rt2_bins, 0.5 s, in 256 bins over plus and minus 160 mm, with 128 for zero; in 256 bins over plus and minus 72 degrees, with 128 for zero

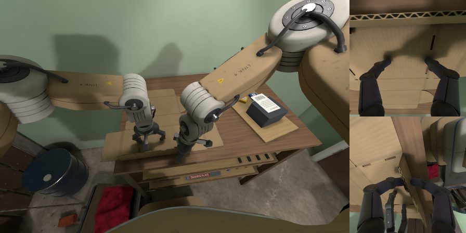R 327 -67 38, 18 12 -98, -93 35 -13, 8, tips 0 -12 129, 0 12 129. L 401 50 18, 14 -1 -99, 1 100 -1, 76, tips 0 46 146, 0 -46 146. Base. Head -9 50. Camera 92 -12 541, 63 -9 -77, -15 -99 0

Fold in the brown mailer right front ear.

0 128 128 128 128 128 128 234 128 126 130 128 131 130 128 128 128 128 128 128 96 128 128 128 128 127 128 128 128 128 128 128
